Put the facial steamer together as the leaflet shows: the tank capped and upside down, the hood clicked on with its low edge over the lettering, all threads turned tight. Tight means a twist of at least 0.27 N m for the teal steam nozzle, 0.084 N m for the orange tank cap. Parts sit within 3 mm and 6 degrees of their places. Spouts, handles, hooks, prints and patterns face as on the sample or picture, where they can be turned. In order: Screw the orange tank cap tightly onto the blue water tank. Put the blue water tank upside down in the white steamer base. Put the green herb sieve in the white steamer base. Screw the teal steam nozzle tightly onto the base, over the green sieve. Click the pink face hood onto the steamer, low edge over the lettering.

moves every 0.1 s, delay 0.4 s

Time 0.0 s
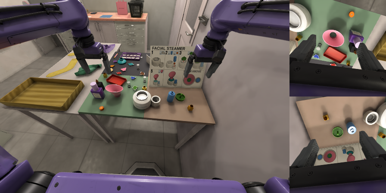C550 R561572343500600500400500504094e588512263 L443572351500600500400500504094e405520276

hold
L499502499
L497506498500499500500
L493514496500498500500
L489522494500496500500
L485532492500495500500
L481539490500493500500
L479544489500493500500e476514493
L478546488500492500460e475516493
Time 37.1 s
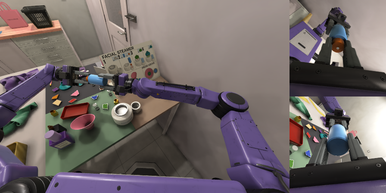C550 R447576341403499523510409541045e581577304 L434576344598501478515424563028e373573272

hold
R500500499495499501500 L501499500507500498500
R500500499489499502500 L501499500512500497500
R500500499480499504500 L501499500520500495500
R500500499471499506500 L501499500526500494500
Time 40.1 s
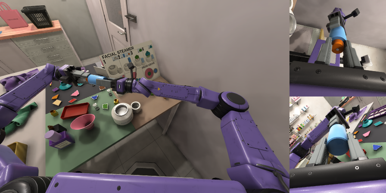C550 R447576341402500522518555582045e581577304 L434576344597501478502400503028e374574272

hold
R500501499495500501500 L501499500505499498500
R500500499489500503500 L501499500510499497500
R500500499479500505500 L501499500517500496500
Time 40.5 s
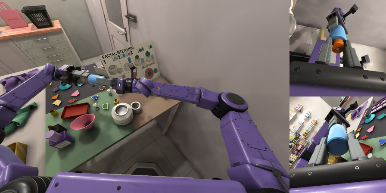C550 R447576341402499522516565574045e581578304 L434576344597501478502400502028e373574272

R500500499470499507500 L501499500521500495500
R500500500458499509500 L501499500522500495500
R500501500451499511500 L500499500519500495500
R500500500450500511500e499502501 L500499499513500496500
R500500500455500510500e499504500
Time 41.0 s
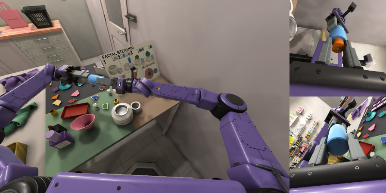C550 R447576341402499522515571569045e581579304 L434576344598501478500400495028e373574272

R500500501464500508500e498505500
R500500500474500506500
R500501499484499503500
hold
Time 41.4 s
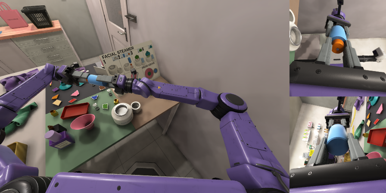C550 R447576341402499521507593536045e581579304 L434576344598501478496403477028e373574272

hold
hold
hold
hold
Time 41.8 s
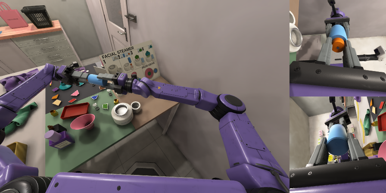C550 R447576341402499522498600498045e581581304 L434576343597501478495404473028e373574272

L501499501500500500525
hold
hold
hold
hold
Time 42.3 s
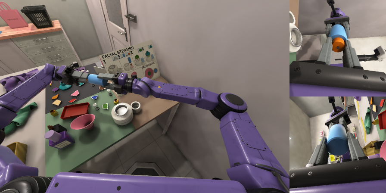C550 R447576341402498522497600495045e581579304 L434576343598501478495404474027e373574272

hold
R500498500
hold
hold
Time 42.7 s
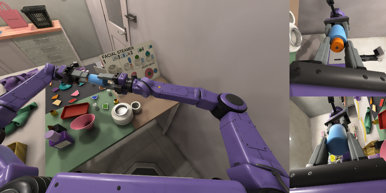C550 R447576341402499522498600494045e581579304 L434575344598501478495404474051e373574272

hold
L498500500
L495500500
L490500501
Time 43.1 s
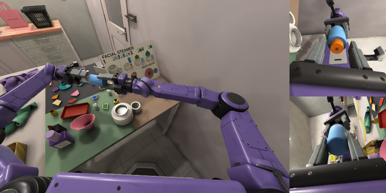C550 R447576341402499521498600494045e581577304 L434575344598501478495404474052e373574272

L484500503
L479500504
L477500505
L478500505
L483499504
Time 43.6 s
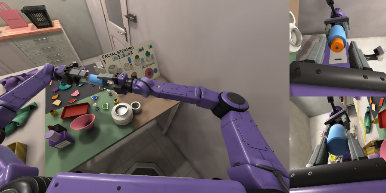C550 R447576341402499521498600494045e581577304 L433575344598501478495404474052e373574272

L489499502
hold
L498500500
hold
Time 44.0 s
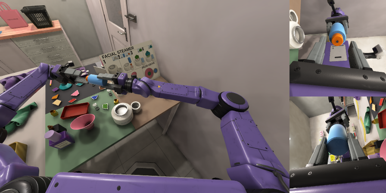C550 R447576341402499521498600494045e581577304 L426575345598501478495404474052e374574273

hold
R501501499505500497500 L499500500499499503500
R503502499511499493500 L497501500497499507500
R506504499523498487500e502447497 L494502499494498514500
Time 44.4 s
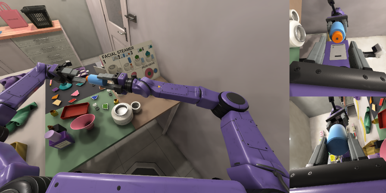C550 R447576341402499521498600494045e581577304 L423575346598501478495404474052e374574274

R510506500533497481500e500426492 L490504498492498521500
R513509500543495475500e494414485 L487506497489496529500
R516510501549492471500e488412478 L483507497487495534500
R517511502552489469500e480414471 L481507497486492538500
R518511502553486468500e474423467 L479507498486490539500
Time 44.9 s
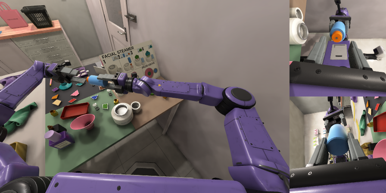C550 R447577340402503520504600504045e581571304 L422576346598506479501403476052e374573274

R518511502553482468500e470433465 L479506498487487540500
R519510502552479468500 L478506498488486539500
R519511501550476468500 L477505498490484539500
R519511501548473469500 L476505498491482539500
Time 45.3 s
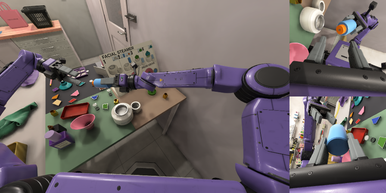C550 R452580341405524519530576558045e578545299 L417578345590540481539408492052e374569273

R519511501546469470500 L476504498493480538500e499490495
R519511501545466470500 L476503499495479538500e500491496
R519510501543463470500 L475502499497478537500
R519511500541461471500 L475502499499478536500
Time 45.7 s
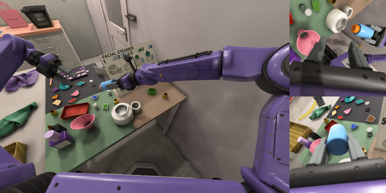C550 R458584341413546518529520594045e569525288 L410580345568572486574433512052e374564272

R520510500538458472500 L477501499501479533500
R520510500536455472500 L479500499502481529500
R520510500533452472500 L484500499502485522500
R520509501531450473500 L489500499502490516500
